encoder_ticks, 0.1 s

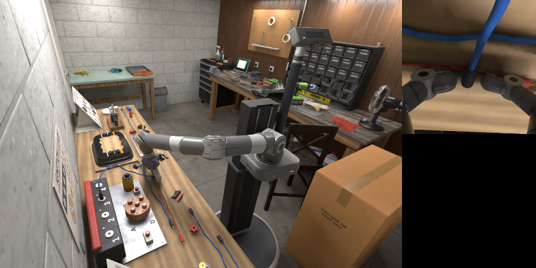R joints 77 78 -71 71 33 97 0, -186 -591 13, -3 17 -98, -99 -16 0, 27, tips 0 -27 158, 30 125 157, 0 24 160, -30 125 157. Torso joints 791. Base. Camera 789 -747 867, -79 36 -49, 38 92 5
2922,2931,1244,2857,2423,3151,2044,27,0,-27,158,30,125,157,0,24,160,-30,125,157,791,0,0,2048

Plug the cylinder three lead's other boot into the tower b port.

2922,2934,1246,2859,2430,3144,2046,27,0,-26,158,30,125,157,0,24,160,-30,125,157,791,0,0,2048
